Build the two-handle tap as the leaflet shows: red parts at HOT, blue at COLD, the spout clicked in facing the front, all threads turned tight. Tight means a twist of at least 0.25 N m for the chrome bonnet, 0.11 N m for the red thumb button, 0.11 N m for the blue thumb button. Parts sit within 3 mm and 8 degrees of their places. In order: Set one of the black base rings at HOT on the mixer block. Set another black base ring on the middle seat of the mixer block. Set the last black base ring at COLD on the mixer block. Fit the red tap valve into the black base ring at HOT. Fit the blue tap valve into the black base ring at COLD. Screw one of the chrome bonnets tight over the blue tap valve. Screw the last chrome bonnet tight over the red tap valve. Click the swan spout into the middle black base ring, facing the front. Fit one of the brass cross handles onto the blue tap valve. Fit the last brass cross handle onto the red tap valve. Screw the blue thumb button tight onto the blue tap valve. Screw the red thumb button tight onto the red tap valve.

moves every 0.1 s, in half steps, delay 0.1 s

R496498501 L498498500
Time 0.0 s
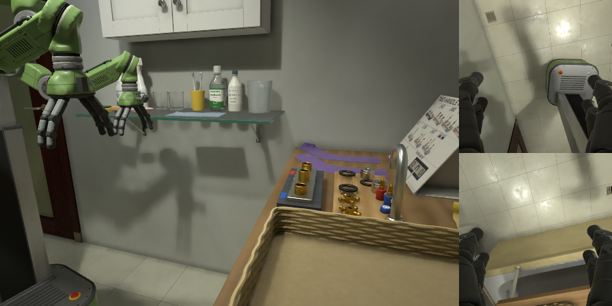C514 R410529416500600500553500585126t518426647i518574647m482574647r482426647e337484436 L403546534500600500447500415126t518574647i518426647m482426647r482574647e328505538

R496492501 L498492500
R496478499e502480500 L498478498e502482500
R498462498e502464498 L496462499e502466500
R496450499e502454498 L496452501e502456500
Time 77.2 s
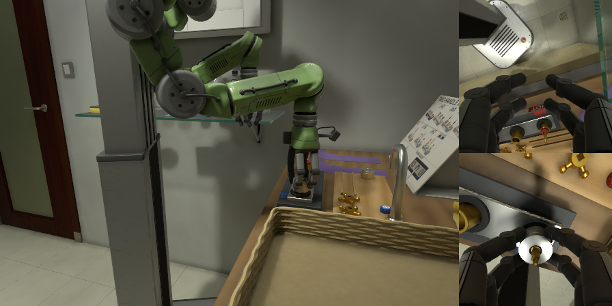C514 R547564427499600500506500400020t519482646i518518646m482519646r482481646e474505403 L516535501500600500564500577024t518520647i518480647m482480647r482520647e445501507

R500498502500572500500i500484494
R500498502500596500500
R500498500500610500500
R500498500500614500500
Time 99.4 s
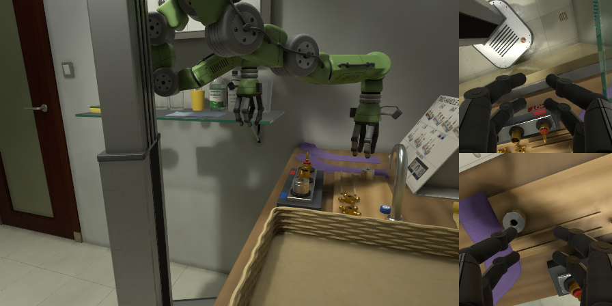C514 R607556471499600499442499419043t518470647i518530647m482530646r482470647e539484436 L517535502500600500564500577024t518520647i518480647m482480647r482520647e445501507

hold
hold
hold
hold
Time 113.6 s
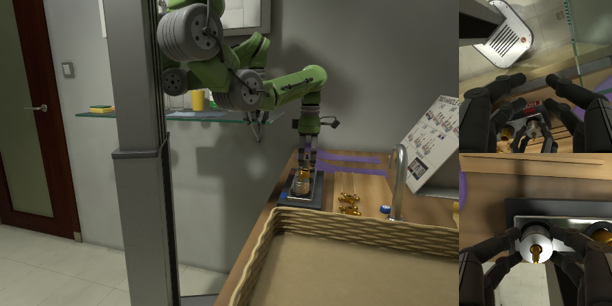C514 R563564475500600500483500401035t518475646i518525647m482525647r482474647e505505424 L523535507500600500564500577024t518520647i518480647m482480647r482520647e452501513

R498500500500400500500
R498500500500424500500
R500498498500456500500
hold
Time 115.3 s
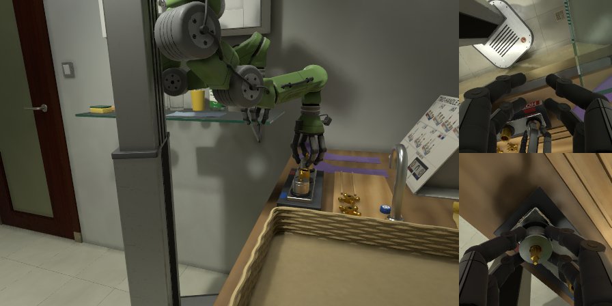C514 R563564475500600500549500413021t519482647i518519648m482521648r482480648e505502424 L523535507500600500564500577024t518520647i518480647m482480647r482520647e452501513

Rt500506496i500487493m500485493r500514493
R500498500500514500500i500488495m500487495r500513495
R498496500500542500500i500489496
R498496500500572498500
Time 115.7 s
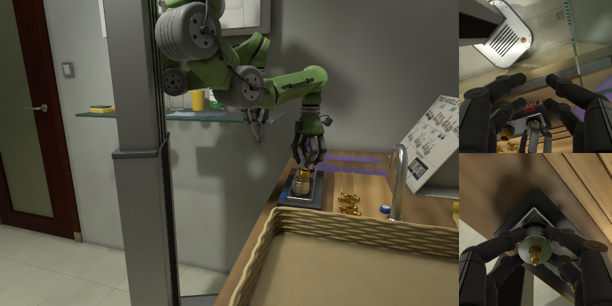C514 R563564474499600500542500409020t519482645i518518645m482519646r482481646e505503424 L523535507500600500564500577024t518520647i518480647m482480647r482520647e452501513

R498496502500596498500t500506498i500488496r500513495
R498496502502608500500t500507498m500486495r500514495
R500496500502612500500t500508497i500485494m500484494r500516494
R500496500500614500500t499509497i500484494m500483494r500516494
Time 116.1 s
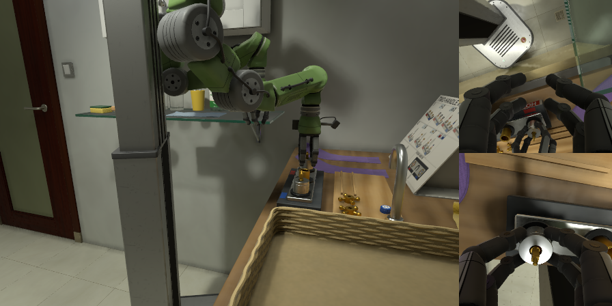C514 R563564474500600500473500404020t519482645i518518646m482519646r482481646e505505424 L523535507500600500564500577024t518520647i518480647m482480647r482520647e452501513

R498498502500616500500
R498498502500614500500
R498496502500614500500
R500496502500614500500
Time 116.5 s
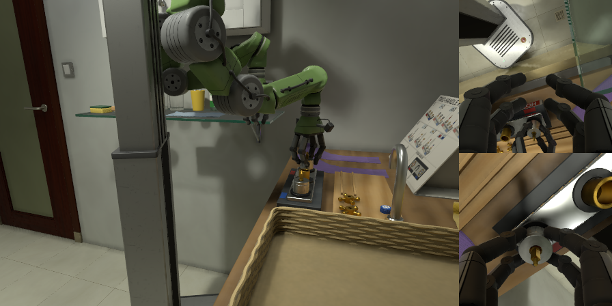C514 R563564474500600500410500456019t519483645i518518645m482519646r482482646e505508424 L523535507500600500564500577024t518520647i518480647m482480647r482520647e452501513

R500496502500614500500
R500496502500614500500
R500496502500614500500
R500496502500614500500
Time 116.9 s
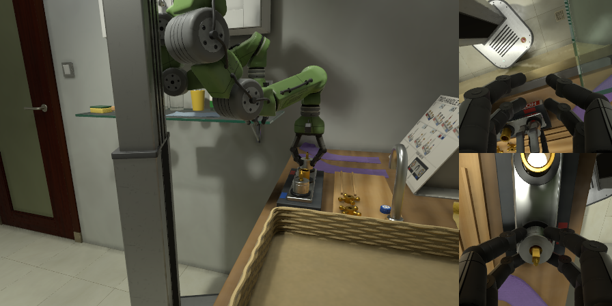C514 R563564474500600500407500538019t519482645i518518645m482519646r482482646e505510424 L523535507500600500564500577024t518520647i518480647m482480647r482520647e452501513

R500496502500614500500
R500496502500614500500
R500498502500614500500
R500498502500614500500
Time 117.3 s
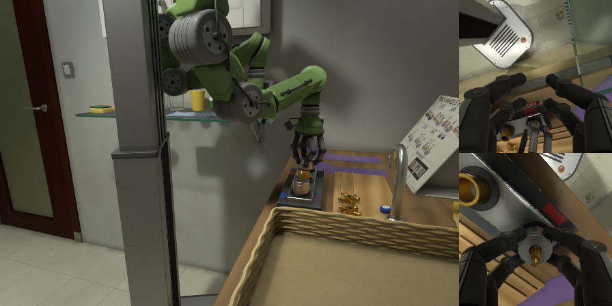C514 R563564474500600500466500594019t519482645i518518645m482518646r482481646e505512424 L523535507500600500564500577024t518520647i518480647m482480647r482520647e452501513

R500496502500616500500
R500496500500616500500
R500498500500614500500
R500498500500614500500
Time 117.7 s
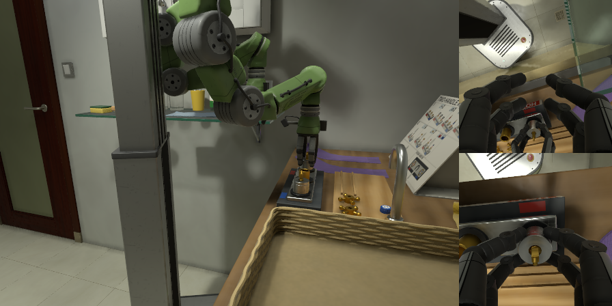C514 R563564475500600500548500588019t519482645i518517645m482518646r482481646e505514425 L523535507500600500564500577024t518520647i518480647m482480647r482520647e452501513

R500496500500614500500
R500498500500604500500
R500498500500588498500
R498496500500560498500
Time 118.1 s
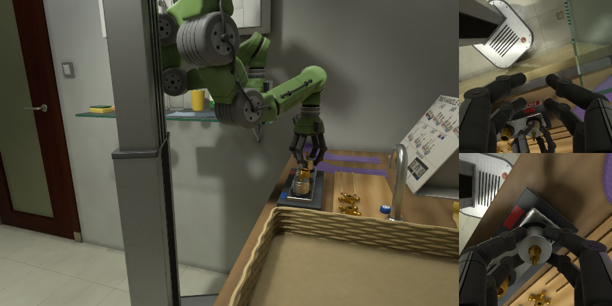C514 R563564475500600500596500528019t519482645i518517645m482518646r482481646e506515425 L523535507500600500564500577024t518520647i518480647m482480647r482520647e452501513

Rt500507497i501489496m501488495r501514495
R500498500502506500500t500506498i501491497m501490496r501512496
Rt499507497i501489496m501487495r501514495e500484500
Rt499509496i501487495m501486494r501517493
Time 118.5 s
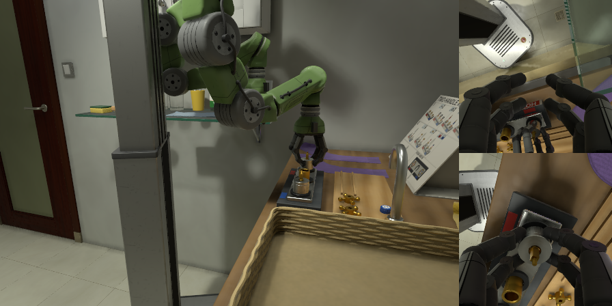C514 R563564475500600500600500509019t519482645i518517645m482518646r482480646e506516425 L523535507500600500564500577024t518520647i518480647m482480647r482520647e452501513

Rt499510496i501486495m501485494r501518493e500486502
Rm501485494r501518493
R498496500500496500500t500505498i500493497m500492497r500509497
R498496500500490500500t500499500i500501500m500500501r500500501
R500498500500474500500m500501500r500499500
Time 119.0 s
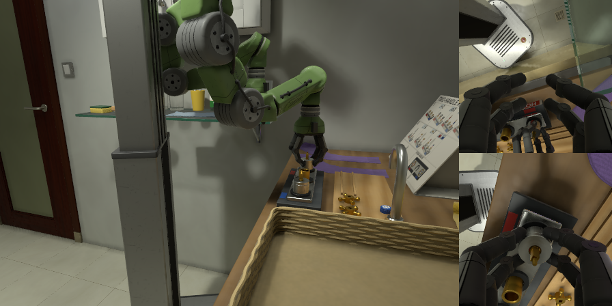C514 R563564475500600500600500510019t519482645i518517646m482518646r482481646e506515425 L523535507500600500564500577024t518520647i518480647m482480647r482520647e452501513

R498498500500452500500t500498500i500501500m500501500r500499500
R498498500500428500500t500498500i500502500m500502499r500499499
R498500498500404500500t500498500i500503500m500502500r500499499
R500500498500392500500t500498500m500502500
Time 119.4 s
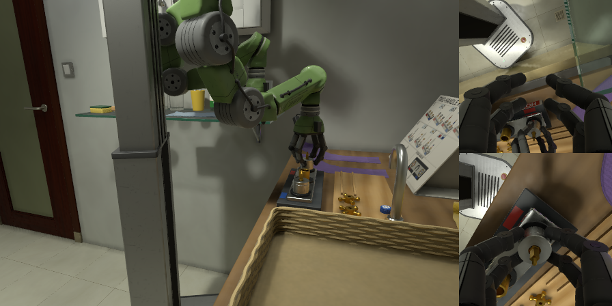C514 R563564475500600500591500541025t519479645i518520646m482521646r482477647e506515425 L523535507500600500564500577024t518520647i518480647m482480647r482520647e452501513

R500500498500388500500i500501500
R498500498500386500500
R498500498500386500500
R498498500500388500500i500502500m500501500r500499500
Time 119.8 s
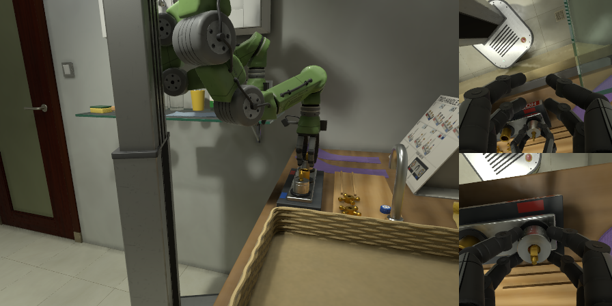C514 R563564475500600500542500591029t519477645i518522646m482522646r482476646e505513425 L523535507500600500564500577024t518520647i518480647m482480647r482520647e452501513

R500500498500386500500
R500500498500388500500i500502500m500502500
R498500498500388500500m500501500
R498498500500386500500t500499501i500501501r500499501
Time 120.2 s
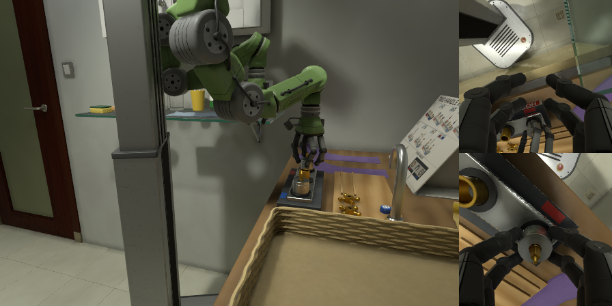C514 R563564475500600500452500588030t519477645i518523646m482523646r482476646e505512425 L523535507500600500564500577024t518520647i518480647m482480647r482520647e452501513

R500498500500386500500i500501501m500501501
R498500498500388500500t499498501
R498500498500388500500i500501500
R498498498502386500500t500499500
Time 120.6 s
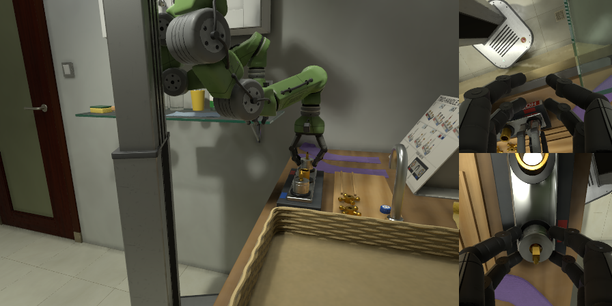C514 R563564475500600500403500524033t519476646i518525647m482525647r482475647e505510425 L523535507500600500564500577024t518520647i518480647m482480647r482520647e452501513

R498498498502386500500
R500498500500388498500
R500500498500388498500
R500500498500388500500
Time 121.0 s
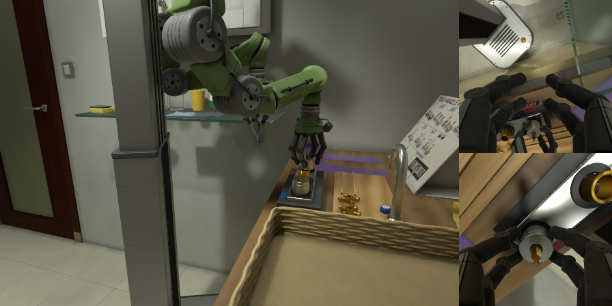C514 R563564475500600500418500443034t519475646i518525647m482525647r482475647e505508424 L523535507500600500564500577024t518520647i518480647m482480647r482520647e452501513

R500498500500388500500
R498498500500388500500
R498500498500388500500
R500500498500398500500
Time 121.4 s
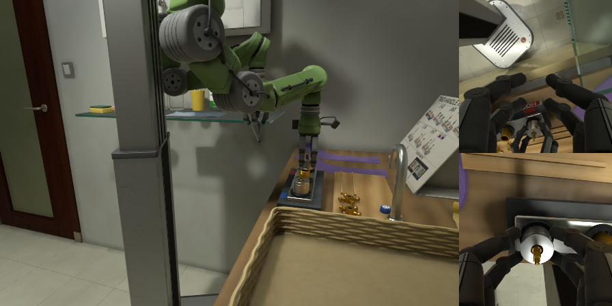C514 R563564475500600500486500401035t519475646i518525647m482525647r482475647e505506424 L523535507500600500564500577024t518520647i518480647m482480647r482520647e452501513

R498500498500416500500
R498498498502442500500
R500498498500472500500
hold
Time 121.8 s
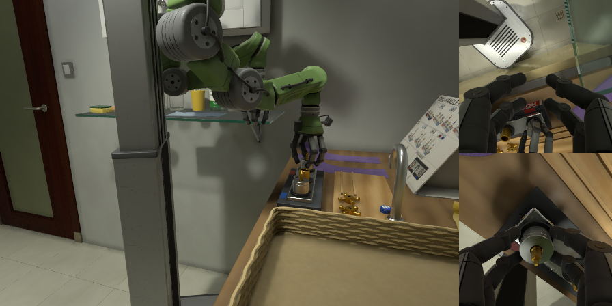C514 R563564475500600500546500411035t519475646i518525647m482525647r482475647e505504424 L523535507500600500564500577024t518520647i518480647m482480647r482520647e452501513

R498500500
hold
Rt500505500i500494500m500494500r500506500
Rt500511500i500489500m500488500r500512500
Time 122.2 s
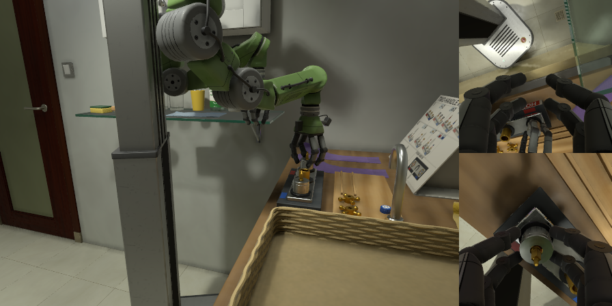C514 R563564475500600500549500413035t519475646i518525647m482525647r482475647e505504424 L523535507500600500564500577024t518520647i518480647m482480647r482520647e452501513

Rt500509500i500492500m500492500r500509500
Rt500500499i500497498m500495497r500504498
Rt500503497i500490495m500488494r500510495
Rt500505497i500489495m500486494r500512494
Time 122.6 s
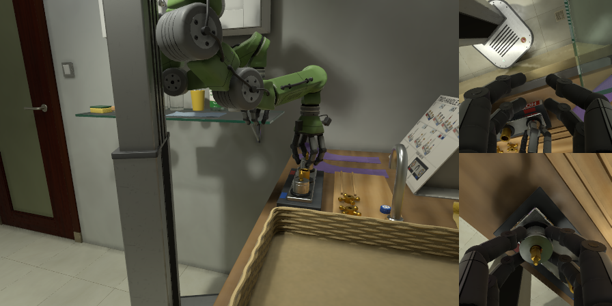C514 R563564475500600500549500413022t519481647i518520647m482521648r482480648e505504424 L523535507500600500564500577024t518520647i518480647m482480647r482520647e452501513

R500498500502516500500m500488496r500511496
R500496500502542500500t500506498i500489496m500487495r500513495
R500496500500570500500t500507497i500487495m500485494r500514494
R500498500500596500500t499504498i500491497m500489496r500510496
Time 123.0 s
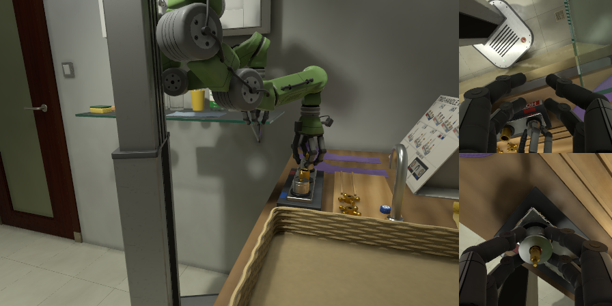C514 R563564475500600500536500407020t519482645i518518646m482519646r482481646e505504424 L523535507500600500564500577024t518520647i518480647m482480647r482520647e452501513

R498496500500610500500t499505498i500490497m500489496r500511496
R498496500500614500500t499506498i500488496m500486495r500513495
R498498502500614500500t500508497i500486495m500485494r500515494
R498496502500614500500i500485494m500484494r500516494
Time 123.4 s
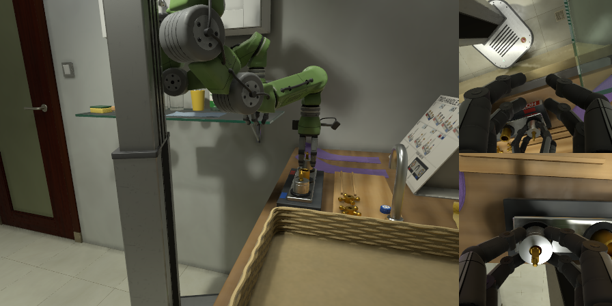C514 R563564474500600500462500407020t518482645i518518646m482519646r482481646e505507424 L523535507500600500564500577024t518520647i518480647m482480647r482520647e452501513

R498496502500614500500t500508497
R500496502500614500500
R500496502500614500500
R500496502500614500500
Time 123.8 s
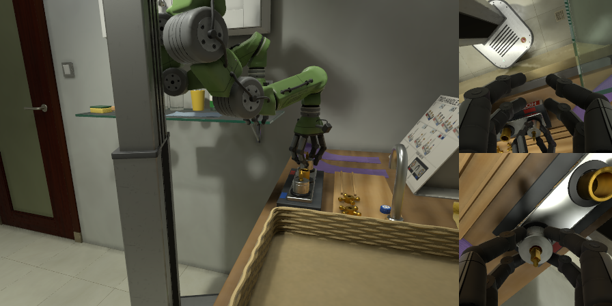C514 R563565474500600500406500466020t519482645i518518645m482519646r482482645e505509424 L523535507500600500564500577024t518520647i518480647m482480647r482520647e452501513

R500496502500614498500
R500496502500614498500
R500496502500614500500
R500496502500616500500
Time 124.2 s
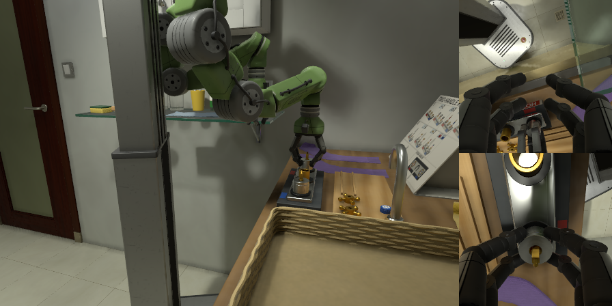C514 R563565474500600500412500547020t519482645i518518645m482519646r482481646e505511424 L523535507500600500564500577024t518520647i518480647m482480647r482520647e452501513

R500496502500614500500
R500496502500614500500
R500496502500614500500
R500496500500614500500
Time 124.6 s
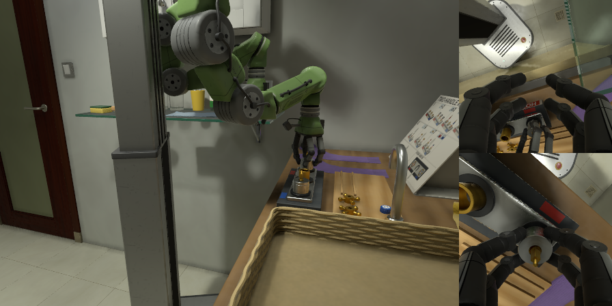C514 R563565475500600500477500597019t519482645i518518645m482518646r482481646e505513425 L523535507500600500564500577024t518520647i518480647m482480647r482520647e452501513

R500496500500614498500
R500496500500614498500
R500496500502614500500
R500496500502614500500
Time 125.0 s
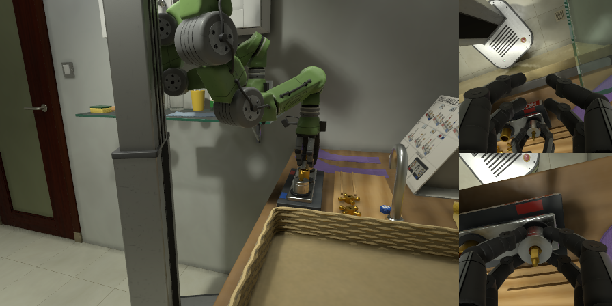C514 R563565475500600499557500582019t519482645i518517645m482518646r482481646e505515425 L523535507500600500564500577024t518520647i518480647m482480647r482520647e452501513

R500496500500604500500
R500496500500586500500
R500496500500558500500
R498496500500528500500
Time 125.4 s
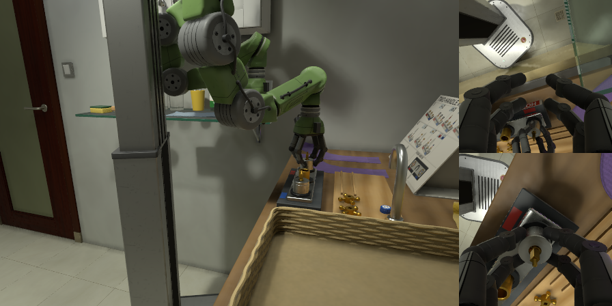C514 R563565475500600500598500521019t519482645i518517645m482518646r482481646e506516425 L523535507500600500564500577024t518520647i518480647m482480647r482520647e452501513

hold
Rt499507497i500490496m500489496r500514494
Rt499508497i500488495m500487495r500516493
R500496500500496498500t500504499i500494498m500493498r500508497
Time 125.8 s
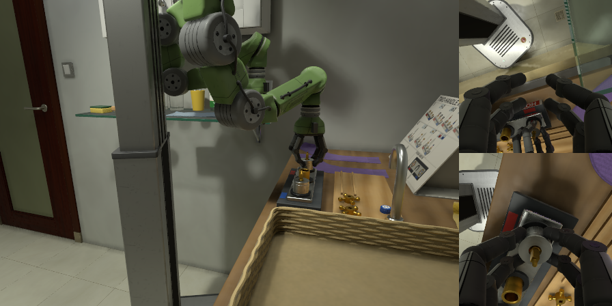C514 R563565475499600500600501509020t519482645i518517645m482518646r482481646e506516425 L523535507500600500564500577024t518520647i518480647m482480647r482520647e452501513

R500496500500490500500t501500500i500499500m500499500r500500501
R498496500500476500500t500499500i500501500m500501500r500499500
R498498500500454500500t500499500i500501500m500502500
R498500500500430500500t500498500i500502500m500502500r500500499
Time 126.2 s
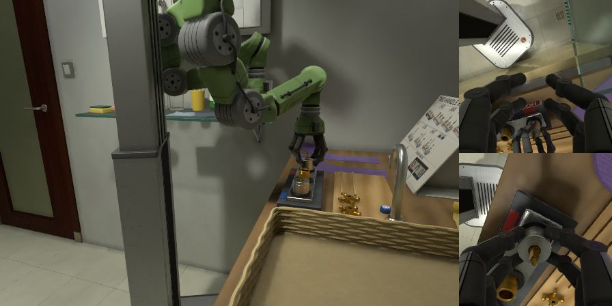C514 R563564475500600500598500522022t519480646i518519646m482520646r482478647e506516425 L523535507500600500564500577024t518520647i518480647m482480647r482520647e452501513

R498500498500408500500t500497500i500503500m500502500r500499500
R500500498500394500500r500500499
R500500498500390500500t500500499
R498500498500390500500t500501500
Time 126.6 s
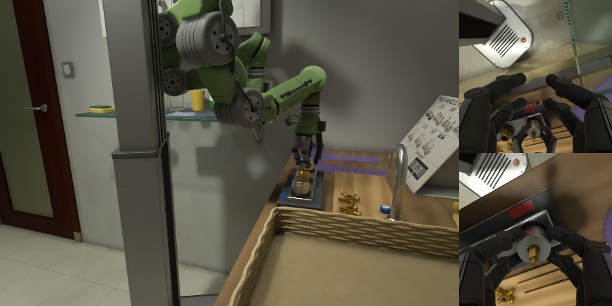C514 R563564475500600500561500579028t519477646i518522646m482522646r482476646e506515425 L523535507500600500564500577024t518520647i518480647m482480647r482520647e452501513

R498500498500390500500
R498500498500390500500
R500500498500388500500
R500498500500390500500
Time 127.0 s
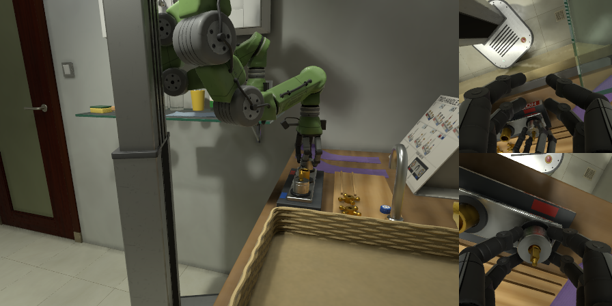C514 R563564475500600500484500599028t519478646i518522646m482522646r482477646e505514425 L523535507500600500564500577024t518520647i518480647m482480647r482520647e452501513

R500498500500390500500
R498500498500390500500t499500499
R498500498500388500500
R498500498500388500500
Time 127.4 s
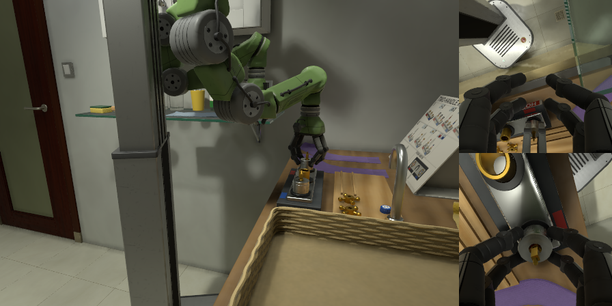C514 R563564475500600500418500557028t519478645i518522646m482522646r482477646e505512425 L523535507500600500564500577024t518520647i518480647m482480647r482520647e452501513

R500498500500390500500t500501500e500484500 Le500502500
R500498500500390500500
R498500498500390500500
R498500498500390500500i500498499
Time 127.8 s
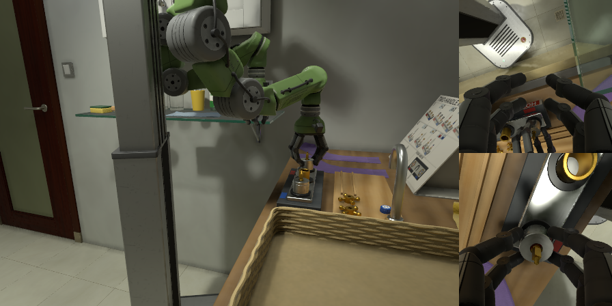C514 R563564475500600500402500479028t519479645i518523646m482522646r482477646e505509425 L523535507500600500564500577024t518520647i518480647m482480647r482520647e452501513

R500498500502390500500
R500498500502388500500
R500498498500388500500
R500498498500390498500
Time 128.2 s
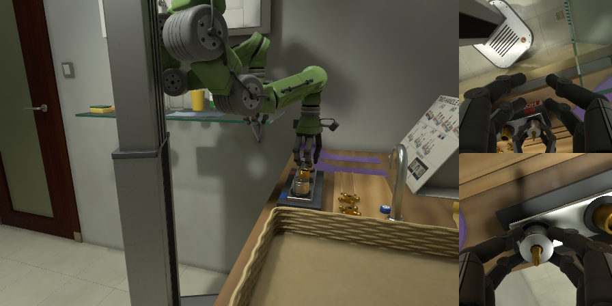C514 R563564475500600500449500414028t519479645i518522645m482523646r482477646e505508424 L523535507500600500564500577024t518520647i518480647m482480647r482520647e452501513

R498500500500390500500
R498500500500398500500
R500500498500416500500m500500499
R500500498502444500500i500499500
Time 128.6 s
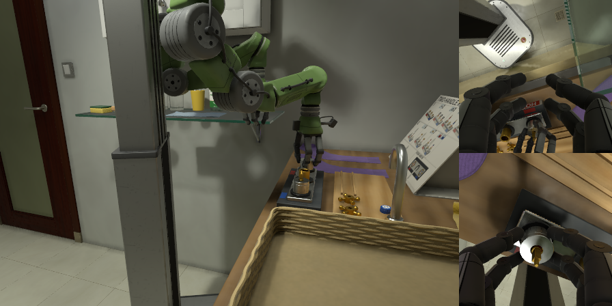C514 R563564475500600499522500403027t519479645i518522645m482523646r482477646e505506424 L523535507500600500564500577024t518520647i518480647m482480647r482520647e452501513

R500498500502474500500
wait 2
Rt500499501i500500501m500500501r500500501
Rt500505501i500495501m500494501r500506501
Rt500508501i500491501m500490501r500510501
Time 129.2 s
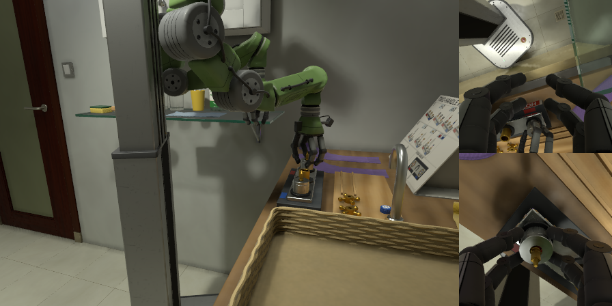C514 R563564475500600500540500408027t519479645i518522645m482523646r482477646e505505424 L523535507500600500564500577024t518520647i518480647m482480647r482520647e452501513

Rt500499500i500499499m500498499r500502499
Rt500504497i500490495m500489495r500511495
Rt500511494i500481491m500479490r500520490
R498498500500504500500t500509496i500485494m500483493r500517493
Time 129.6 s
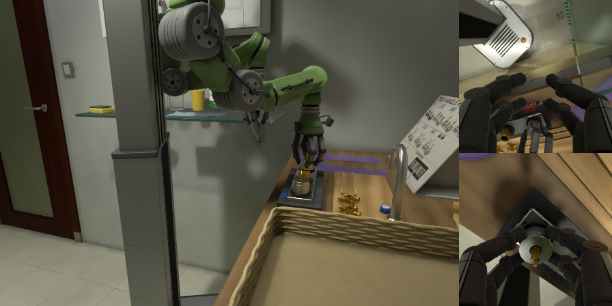C514 R563564475500600500539500408021t519481646i518519646m482521646r482479646e505505424 L523535507500600500564500577024t518520647i518480647m482480647r482520647e452501513

R498498500500528500500m500484494
R498496500500558500500t499506498
R498496500500586500500t499508497i500484493m500481492r500519492
R498498500500606500500t499510496i500481492m500478491r500522491
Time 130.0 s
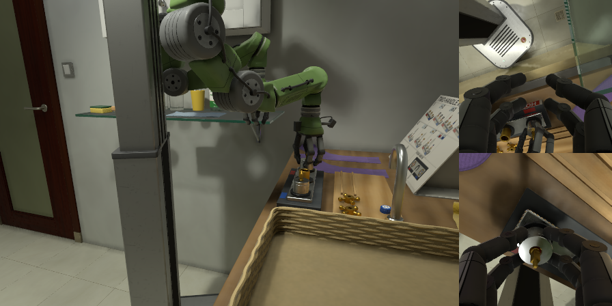C514 R563565475500600500520500402017t519484644i518517645m482520645r482480646e505506424 L523535507500600500564500577024t518520647i518480647m482480647r482520647e452501513

R496498501500614500500t499512495i500479491m500476490r500524489
R496496501500616500500
R496496503500618500500
R496496503500618500500
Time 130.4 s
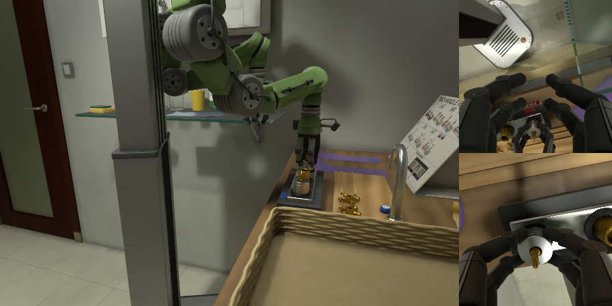C514 R563565474500600500443500418016t519484644i518516645m482520645r482481645e505508424 L523535507500600500564500577024t518520647i518480647m482480647r482520647e452501513

R498496502500616498500
R499496504500616500500
R499496504500616500500
R499496504500616500500
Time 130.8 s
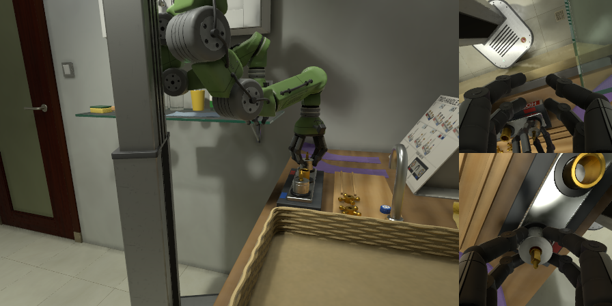C514 R563565474500600500401500490016t519484644i518516645m482520645r482481645e505510424 L523535507500600500564500577024t518520647i518480647m482480647r482520647e452501513

R501496504500618500500
R501496504500616500500
R501496504500616500500
R503496504500614500500
